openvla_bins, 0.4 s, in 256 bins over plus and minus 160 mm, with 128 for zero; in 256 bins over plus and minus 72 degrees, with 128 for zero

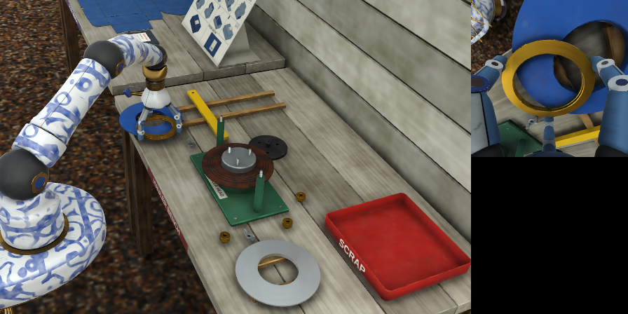R -257 -100 1802, -6 79 60, 59 -46 66, 126, tips 0 -72 147, 60 34 147, -63 35 147. Base. Camera 1063, 6 -79 -61

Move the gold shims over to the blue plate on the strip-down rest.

128 129 129 128 127 127 203 130 113 126 144 137 126 109 140 126 128 128 128
